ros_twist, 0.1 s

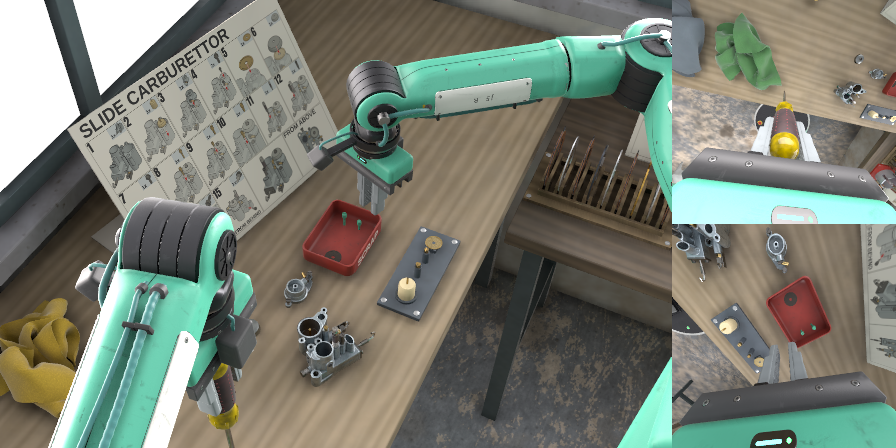R 621 -269 112, 1 0 -100, 99 -15 1, 14. L 483 180 333, -5 -1 -100, 24 -97 0, 31. Base. Camera 139 433 1053, 40 -51 -76, -79 -61 -1

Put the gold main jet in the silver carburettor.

right_twist: {linear: {x: -0.214, y: 0.030, z: -0.006}, angular: {x: 0.00, y: 0.00, z: 0.00}}
right_gripper: {position: 0.014}
left_twist: {linear: {x: 0.000, y: 0.000, z: 0.000}, angular: {x: 0.00, y: 0.00, z: 0.00}}
left_gripper: {position: 0.000}
cmd_vel: {linear: {x: 0.000, y: 0.000}, angular: {z: 0.00}}
